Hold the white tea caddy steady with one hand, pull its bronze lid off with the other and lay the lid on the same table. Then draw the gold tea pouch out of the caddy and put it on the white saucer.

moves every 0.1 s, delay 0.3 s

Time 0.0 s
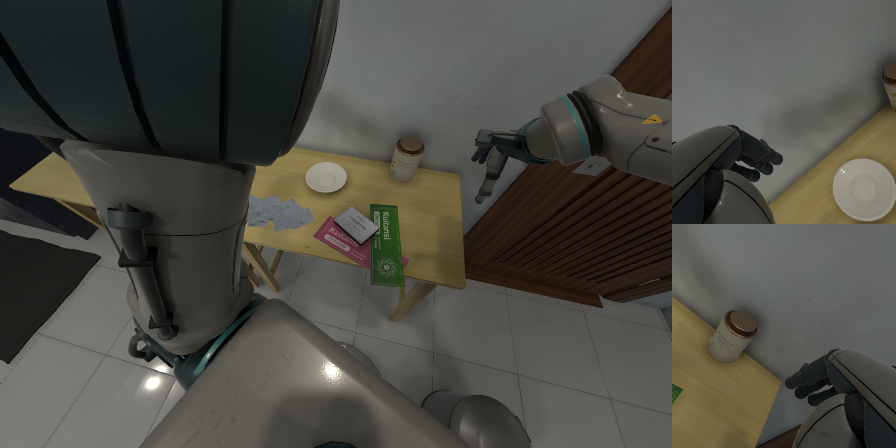C557 R575589338500600500526500597093t515490622i521603619m504605623r487605619l472601598e587516233 L472575376500600499474499404093t515510622i521397619m504395623r487394619l472398598e488504275

hold
Lt500502500i500498499m500499500
Lt500509498i500490495m500494497r500497499l500499500
Lt498518493i500480488m500485491r500491495l499494496
Lt500522487i500476482m500479485r500480487l499489492
Lt502519486i500484486m500480485r500480485l498483485
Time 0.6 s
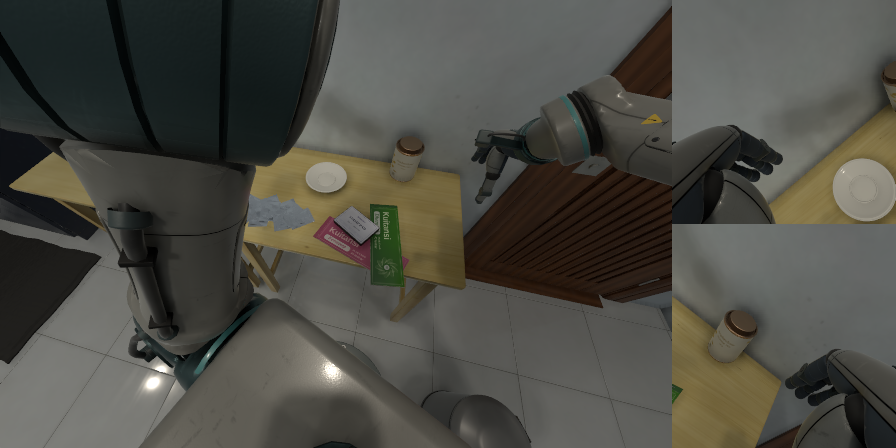C557 R575589338500600500526500597093t515490622i521603619m504605623r487605619l472601598e587516233 L472575376500600499474499404093t515513622i521394618m504393622r487394619l472398598e488504275

Lt500510489i500492490m500489490r500485488l498485484
Lt500504494m500494493r500494494
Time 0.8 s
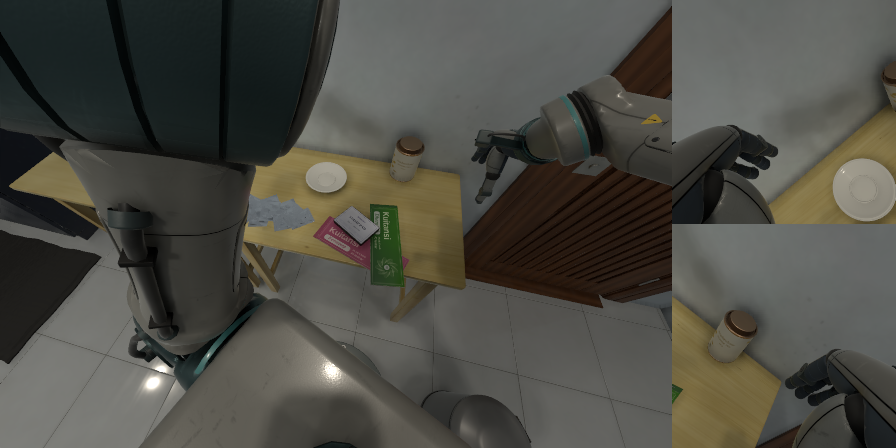C557 R575589338500600500526500597093t515490622i521603619m504605623r487605619l472601598e587516233 L472575376500600499474499404093t514527616i521378609m504381615r487385614l471393595e488504275

Lr500495495
Lm500498498l499497496
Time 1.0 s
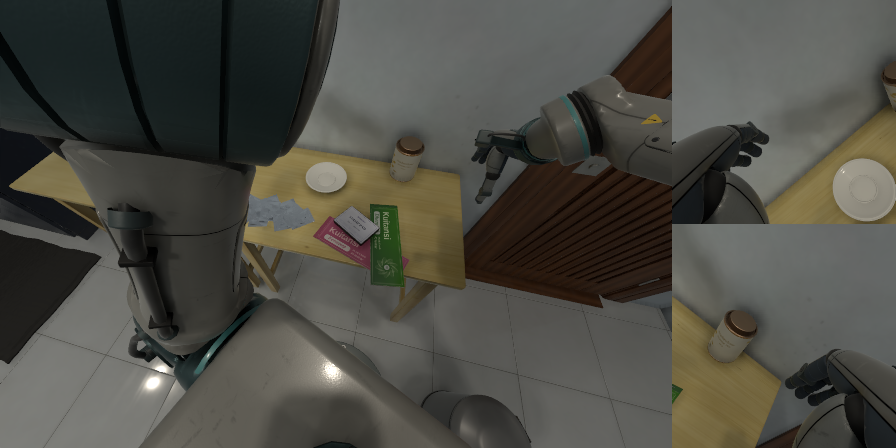C557 R575589338500600500526500597093t515490622i521603619m504605623r487605619l472601598e587516233 L472575376500600499474499404093t516536607i521371601m504371606r487372605l470382585e488504275

hold
Ri501500500r500493502l500498501
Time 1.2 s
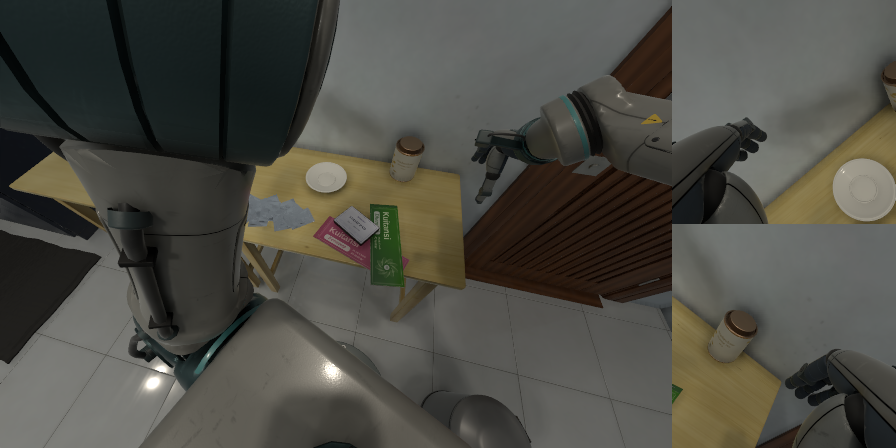C557 R575589338500600500526500597093t515490622i521603619m504605623r487605619l472601598e587516233 L472575376500600499474499404093t515537605i521370599m504369603r487370602l469378580e488504275

Ri502500500m501500500r500464501l501481507
Rm502500500r501442485l504457503
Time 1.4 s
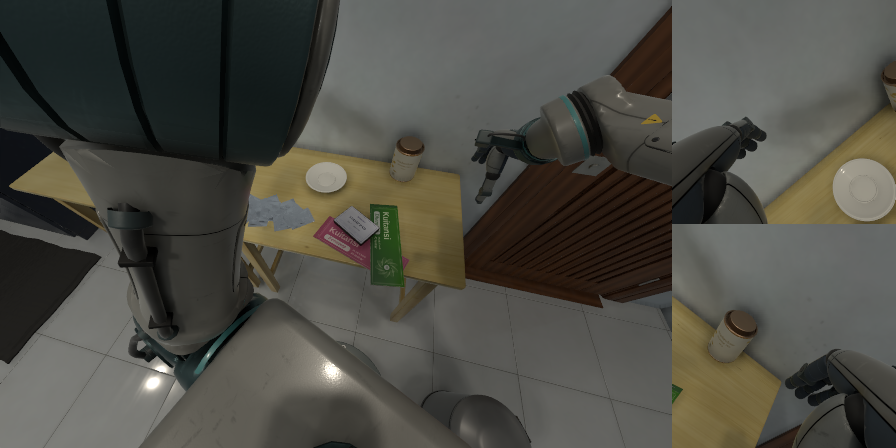C557 R575589338500600500526500597093t515490622i521603619m504605623r487605619l472601598e587516233 L472575376500600499474499404093t515537605i521370599m504368603r487368600l468377577e488504275

Rm502500500r503439464l509439482
Ri501500500r504461461l509451468
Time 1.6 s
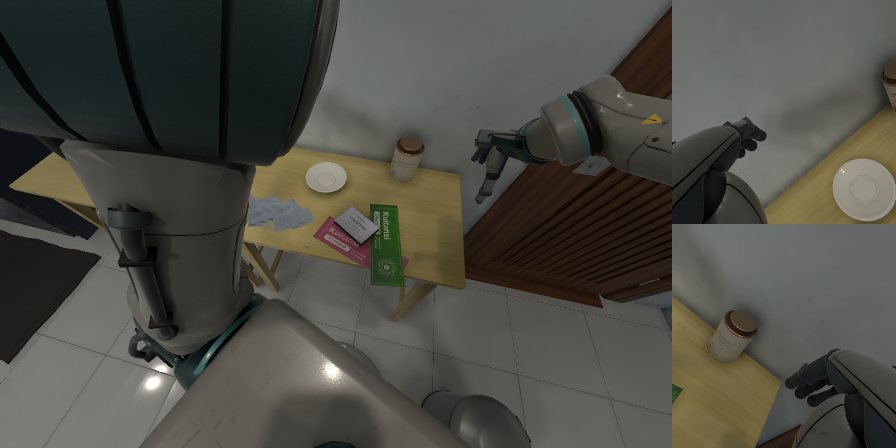C557 R575589338500600500526500597093t515490622i522603619m504605623r487594622l472597601e587516233 L472575376500600499474499404093t515537605i521370599m504368603r487368600l468376577e488504275

Rr503483472l507474470
Rr501495487l503492484
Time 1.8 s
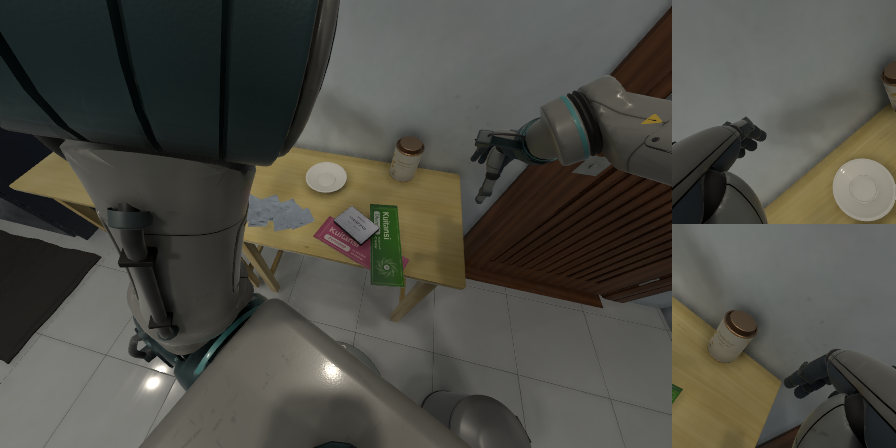C557 R575589338500600500526500597093t515490622i523603619m506605623r488548608l475559602e587516233 L472575376500600499474499404093t515537605i521370599m504368603r487367600l468376577e488504275

Rl502498494
L501501501
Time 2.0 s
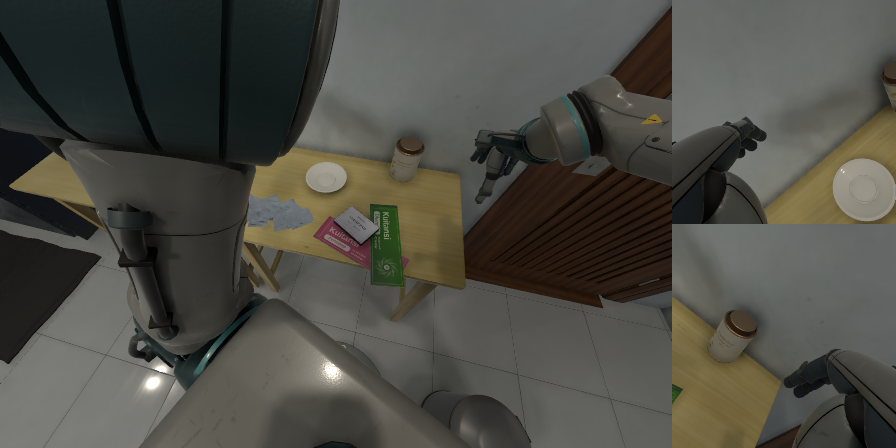C557 R575589338500600500526500597093t515490622i524603619m506605623r491533584l480534578e587516233 L472575376500600499474499404093t515537605i521370599m504368603r487367600l468376577e488504275

Rr500500498 L503505503
Rl501500499 L507513507e497500508
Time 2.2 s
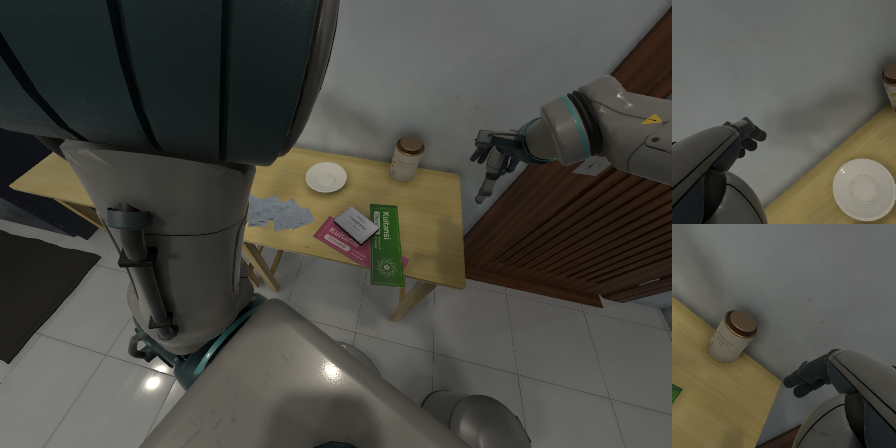C557 R575589338500600500526500597093t515490622i524603619m506605623r491531580l481532573e587516233 L472575376500600499474499404093t515537605i521370599m504368603r487367600l468376577e488504275

L512522512e494500513
L517530515e493500519
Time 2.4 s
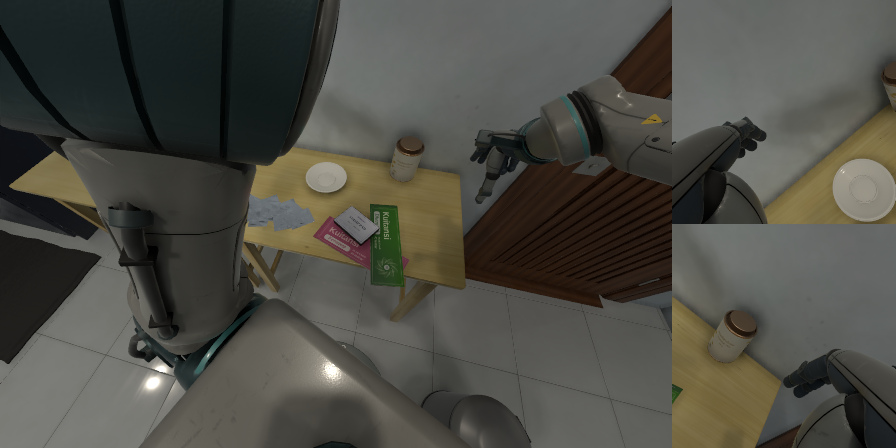C557 R575589338500600500526500597093t515490622i524603619m506605623r491531579l481532572e587516233 L472576377500600499474499404093t515537605i521370599m504368603r487367600l468376577e488504276

L522537517e492502523
L527543517500499499500e490503528
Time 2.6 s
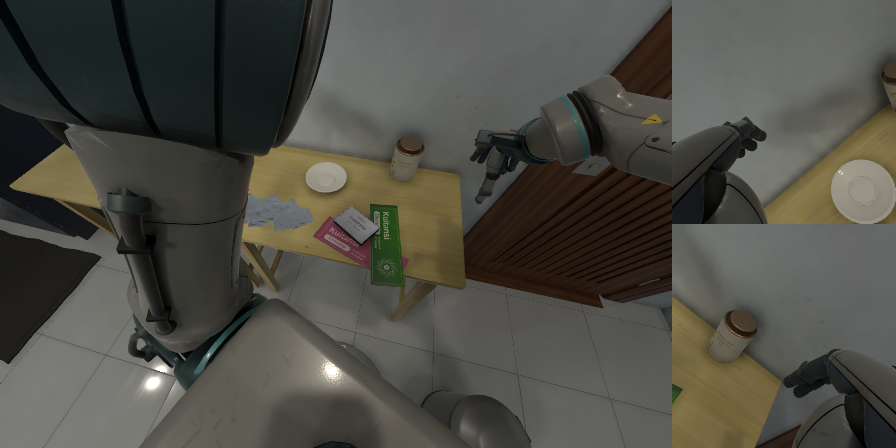C557 R575589338500600500526500597093t515490622i524603619m506605623r491531578l482532571e587516233 L475580379500600499474499404093t515537605i521370599m504368603r487367600l468376577e487504279

L533548515500498498500e488505531
L537549513501498498500e485507533
